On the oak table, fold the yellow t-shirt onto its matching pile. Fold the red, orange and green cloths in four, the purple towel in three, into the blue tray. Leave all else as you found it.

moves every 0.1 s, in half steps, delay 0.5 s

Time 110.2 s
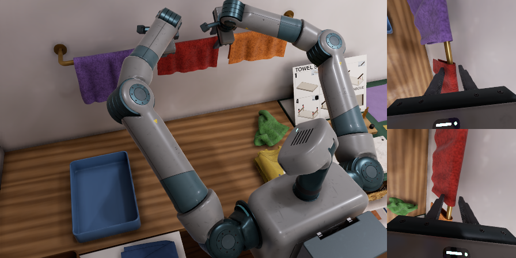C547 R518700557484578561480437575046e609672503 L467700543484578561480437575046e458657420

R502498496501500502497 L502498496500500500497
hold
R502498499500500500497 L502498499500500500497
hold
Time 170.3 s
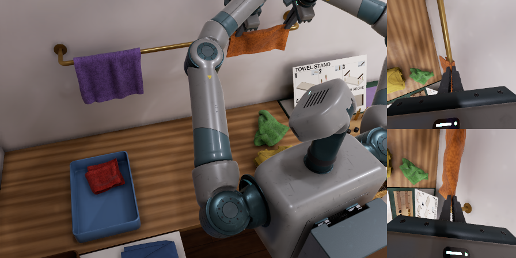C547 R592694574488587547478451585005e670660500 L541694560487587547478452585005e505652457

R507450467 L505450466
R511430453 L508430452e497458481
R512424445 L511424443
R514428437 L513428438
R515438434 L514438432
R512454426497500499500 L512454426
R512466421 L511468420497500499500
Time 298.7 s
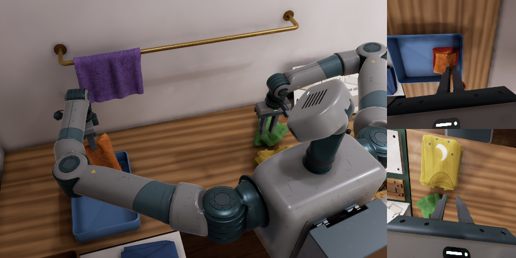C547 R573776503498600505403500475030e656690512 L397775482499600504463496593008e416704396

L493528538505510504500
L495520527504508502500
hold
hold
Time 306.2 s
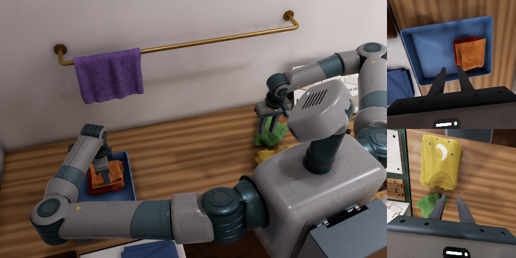C547 R573776503498600505403500474042e657690512 L413786452498600507475493597035e410707363

R562532579e540508482
R561540575502500503500
R564546571
R563552566
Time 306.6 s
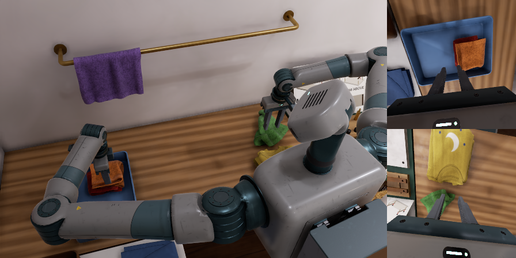C547 R582780516497600505403499474042e666693508 L414786452498600507475493597035e410707363

R563554566501500502500
R562554565499500503500
R562554565500500504500
R559560560
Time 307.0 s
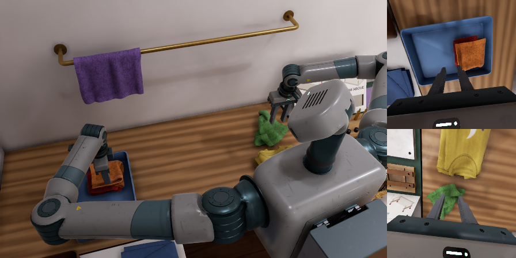C547 R591785529496600505403497475042e674694505 L414786452498600507475493597035e410707363

R556566555
R548576546
R541580538
R525562524
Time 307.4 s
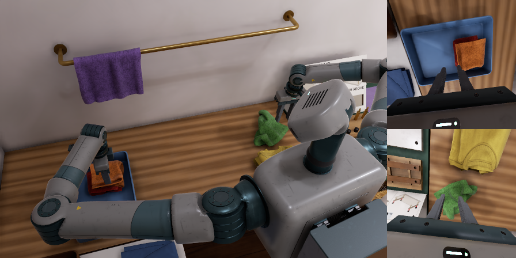C547 R601794540495600505403496474042e678698502 L414786452498600507475493597035e410707363

R515534512
hold
hold
hold
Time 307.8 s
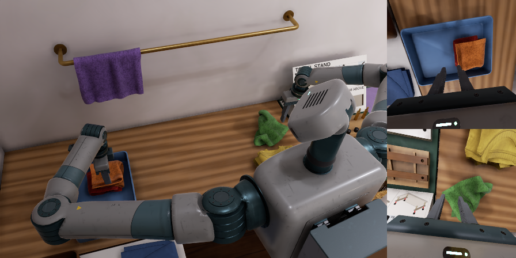C547 R610805549493600505404494474042e679703501 L414786452498600507475493597035e410707363

R502500499
R502502499
R499512498498500501500e486500509
R499522498496500500500e482508509 Le500494507
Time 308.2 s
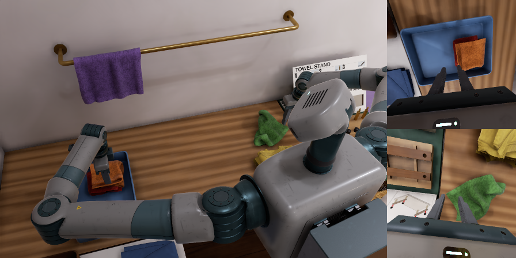C547 R613812552493600505404495474042e678707501 L414786452498600507475493597035e410707363

R501532497494500502500e479518508
R501534497494500502500e478518509
R500526496e484518505
R501514497e489510505
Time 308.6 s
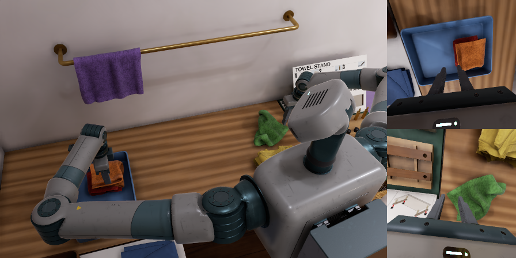C547 R613813552493600506403495474042e678707501 L414786452498600507475493597035e410707363

hold
hold
hold
hold
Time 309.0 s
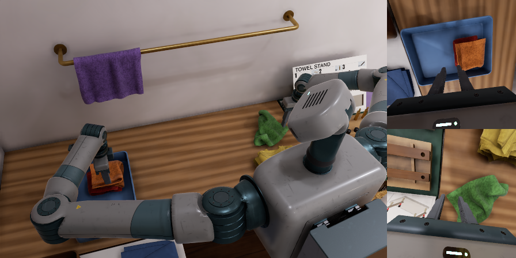C547 R613817552492600503404493475042e676708502 L414786452498600507475493597035e410706363

hold
hold
R502498499
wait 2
R502504499
R502510499
R502514499
R502514499
R501516497
R501516497
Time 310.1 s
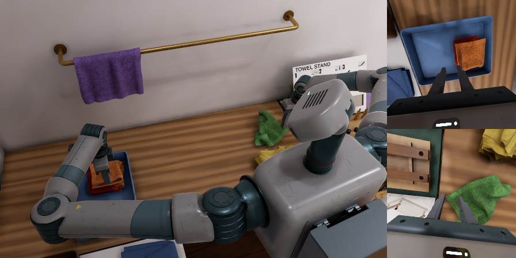C547 R613819552492600502404493474042e675709503 L414786452498600507475493597035e410706363

hold
hold
hold
hold
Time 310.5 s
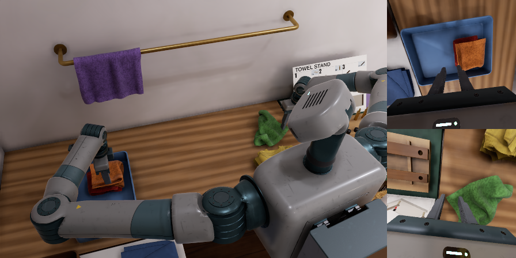C547 R613821552492600502404493475042e675710503 L414786452498600507475493597035e410706363

R496498498499500503497
R491500496498500504496
R488500496499500506500
R488500496499500506497
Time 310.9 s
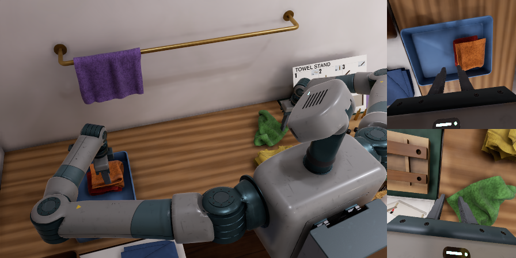C547 R613823552492600502404493475042e674711503 L414786452498600507475493597035e410706363

R487500494499500506500
R489500493499500506497
R490500495
R495500496499500503497
hold
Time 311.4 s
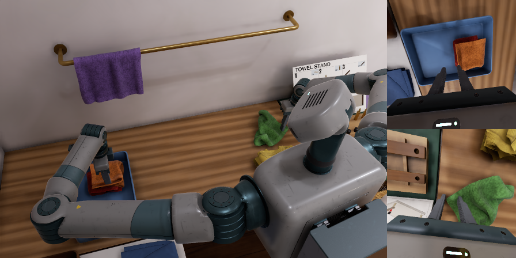C547 R612823552491600501404491475038e674712503 L414786452498600507475493597035e410706363

R499500498499500503497
hold
R501500497500500500497
hold
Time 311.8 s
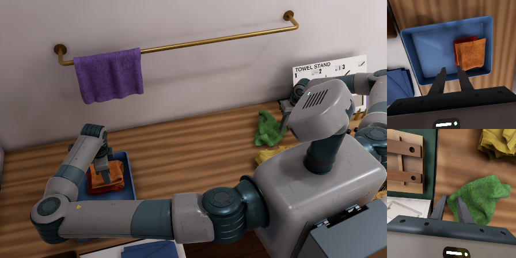C547 R610823551488599501404489475032e674712503 L414786452498600507475493597035e410706363

R501500497500500500497
R501498497500500500492
R499496498
R499496498500500500493
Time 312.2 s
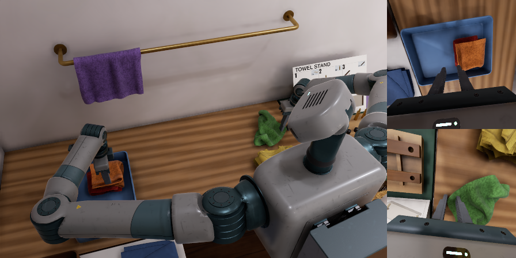C547 R610823551487599500404488475026e674713503 L414786452498600507475493597035e410706363

hold
R499496498500500500497
hold
R499498498500500500497
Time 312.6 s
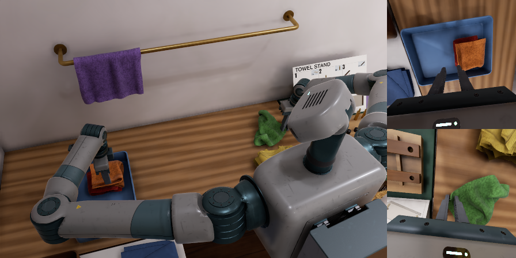C547 R609823551487599500404488475016e674713503 L414786452498600507475493597035e410706363

hold
hold
R501494497
R493466497502500499500 L504492500
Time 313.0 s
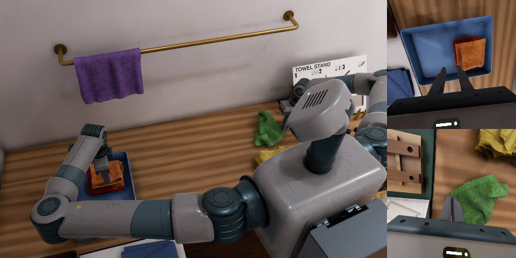C547 R609823551487599500404488475004e674712503 L414786452498600507475493597035e410706363

R485434495 L507484500
R477408493502500496500 L510478501
R473396491 L512476500
R472394489501502494500e496450509 L513476501
R473394487500504496500e492452510 L514476503499500498500
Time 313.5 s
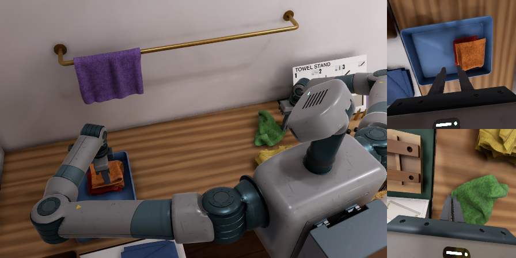C547 R609823551487599500404488475003e674712503 L414786452498600507475493597035e410706363

R468398483498512494500e484452512 L519476504500500496500
R464398477497520492500 L524474508501500490500
R461402472497528492500 L529476508500500488500
R460402471496530490500 L530474510501500487500
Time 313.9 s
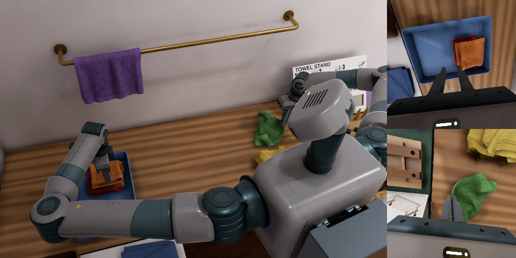C547 R606811550488599501404489474003e675707503 L415784453498600507475493596035e409705363

R460402471496532490500 L532474510500500486500
R460402471496532490500 L532474510500500486500
R459404469497534492500e463454516 L532474510500500486500
R458404467497534492500e460450516 L535476514500502486500
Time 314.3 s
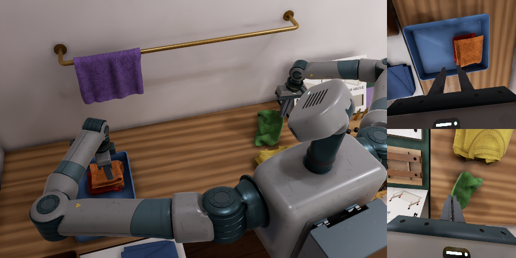C547 R601795548491600501402492480003e675699504 L417780454500600507475493597035e409704364

R454406465497538495500e457450515 L540478515501502483500
R450410463498542497500 L547480518503502482500
R449412461499546498500 L549482518503500479500
R448412459500548500500 L552482519503500479500
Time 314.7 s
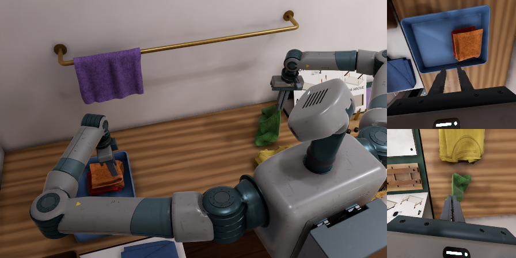C547 R594779544496600501400496496003e671692506 L422776455507599507474495596035e409704366

R448412459500548500500 L552482519502500477500
R447412458500548500500 L553482521502500477500
R447414458500548500500 L553482521502500477500
R446418456500548500500e454450506 L554484522504500476500
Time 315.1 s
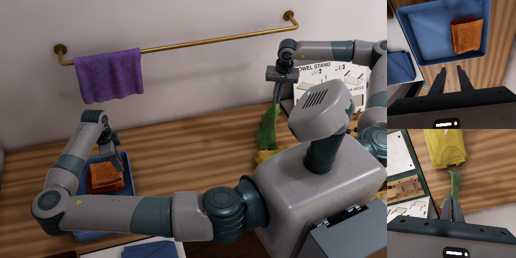C547 R587765539500600500401500517003e666684508 L428773458516598507475497597035e410704368

R446428456500548500500e451450505 L557488523505500478500
R444438453498548501500e447456505 L563494524507500477500
R443448451498548501500e444460505 L566496527507500477500
R443450451500548500500 L568498528507500474500
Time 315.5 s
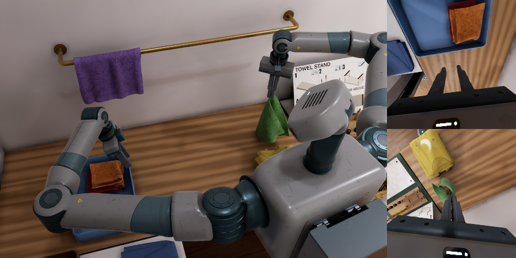C547 R578751533500600501409500542003e660677509 L436770461528596509474499597035e410705370

R442452449500546500500 L568498528507500474500e507522526
R442452449500546500500 L568498528507500474500e507520522
R444454448500546500500 L570498529507500474500
R444456445500546500500 L575500528507500474500
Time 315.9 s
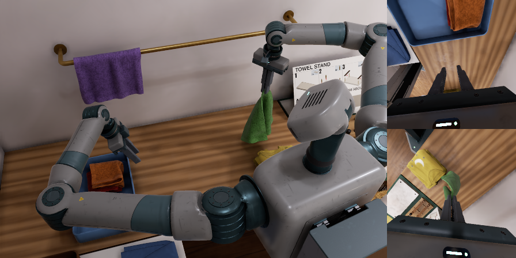C547 R569739526500600501423500564003e653669510 L445769465539591511474500597035e410707373

R445464440498540501500 L584502532510500470500
R446472433499536503500 L595506537509500466500
R447480427499532503500 L604510541510500463500
R452484428500528500500e443468491 L603510539510500463500e521556534
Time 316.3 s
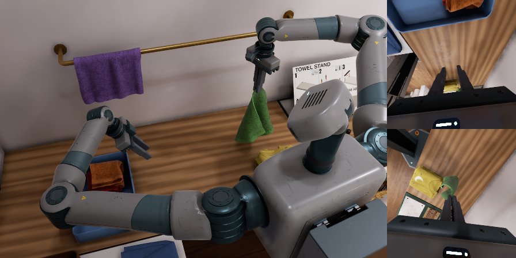C547 R559732518501600501442500581003e644663510 L455769470552585514474500597035e411710375

R466488446500520500500 L578506529509500473500
hold
L518500505503498493500
L507498500
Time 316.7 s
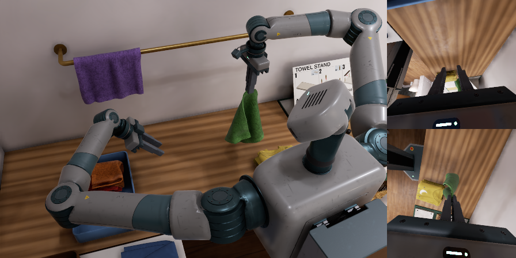C547 R550726509501600500462500592003e635657510 L468769475564575517475500597035e413716379

R503498498498502501500
hold
hold
R502498499
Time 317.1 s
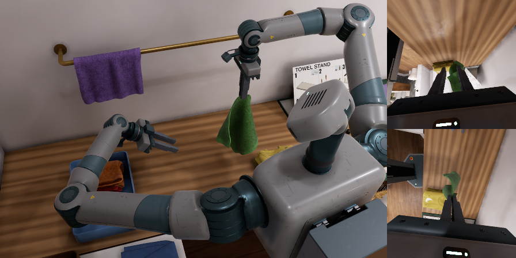C547 R543724500501600501473500596003e628652508 L480771480575563520475500597035e416722383

hold
hold
hold
hold
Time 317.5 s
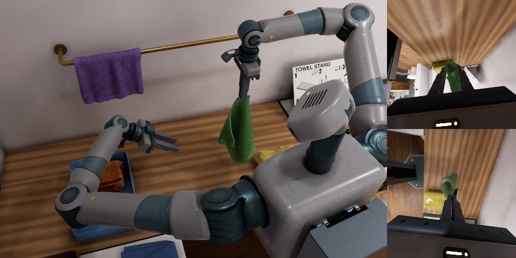C547 R543724500500600500474500597003e628652508 L481771481576562521474500597035e416723383

hold
hold
hold
hold
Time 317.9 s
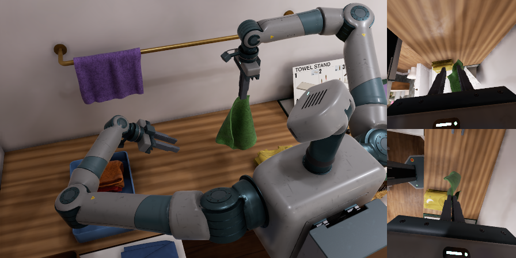C547 R543724500500600500475500597003e628652508 L481771480576562521474500597035e416723383

hold
hold
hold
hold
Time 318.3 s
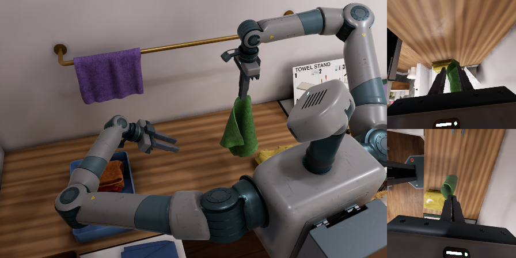C547 R543724500500600500475500597003e628652508 L481771480576562521474500597035e416723383

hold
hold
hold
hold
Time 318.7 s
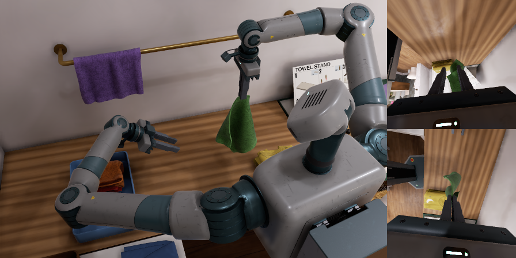C547 R543724500500600500475500597003e628652508 L481771480576562521474500597035e416723383

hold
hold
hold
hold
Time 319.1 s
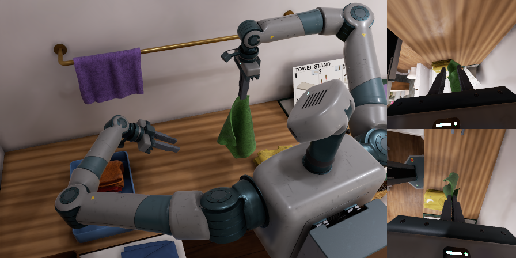C547 R543724500500600500475500597003e628652508 L481771480576562521474500597035e416723383

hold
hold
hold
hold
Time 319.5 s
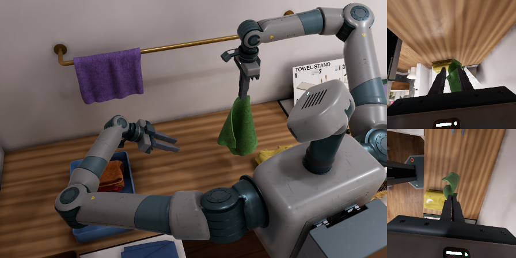C547 R543724500500600500475500597003e628652508 L481771480576562521474500597035e416723383

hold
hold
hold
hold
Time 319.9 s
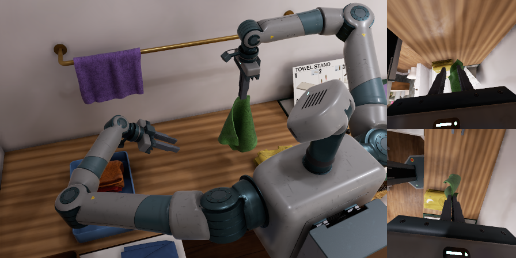C547 R543724500500600500475500597003e628652508 L481771480576562521474500597035e416723383

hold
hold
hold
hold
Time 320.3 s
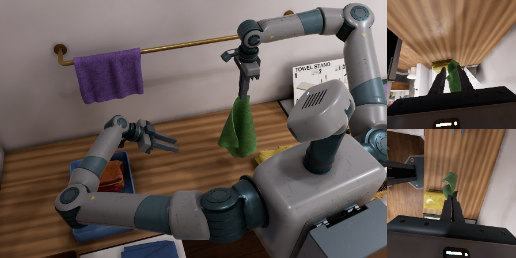C547 R543724500500600500475500597003e628652508 L481771480576562521474500597035e416723383

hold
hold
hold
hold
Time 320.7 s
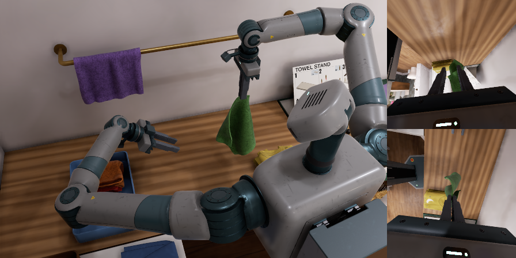C547 R543724500500600500475500597003e628652508 L481771480576562521474500597035e416723383

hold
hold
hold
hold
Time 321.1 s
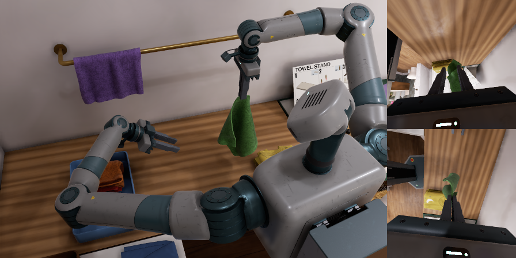C547 R543724500500600500475500597003e628652508 L481771480576562521474500597035e416723383

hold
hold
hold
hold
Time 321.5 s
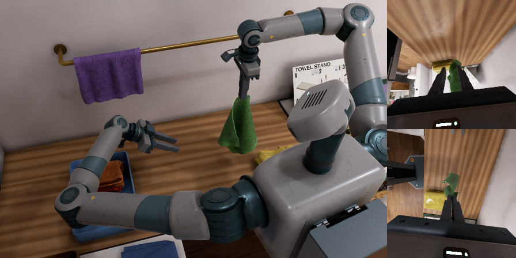C547 R543724500500600500475500597003e628652508 L481771480576562521474500597035e416723383

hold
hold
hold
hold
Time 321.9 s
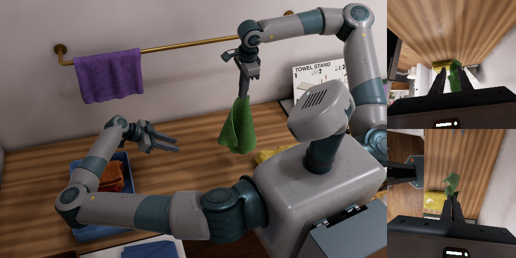C547 R543724500500600500475500597003e628652508 L481771480576562521474500597035e416723383

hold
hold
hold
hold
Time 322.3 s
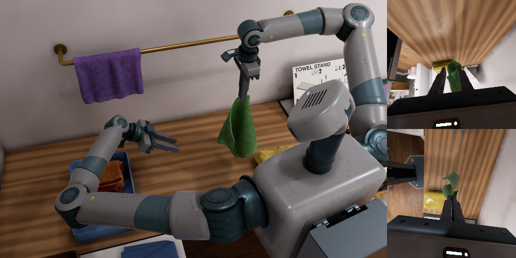C547 R543724500500600500475500597003e628652508 L481771480576562521474500597035e416723383

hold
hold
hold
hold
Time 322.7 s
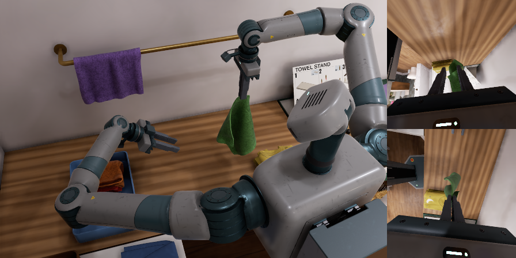C547 R543724500500600500475500597003e628652508 L481771480576562521474500597035e416723383

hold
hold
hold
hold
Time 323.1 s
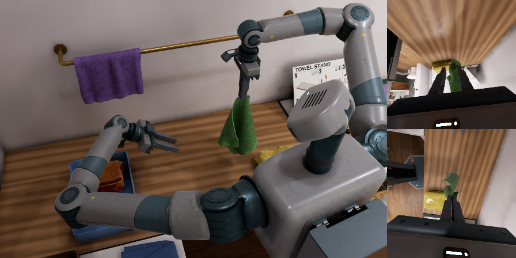C547 R543724500500600500475500597003e628652508 L481771480576562521474500597035e416723383

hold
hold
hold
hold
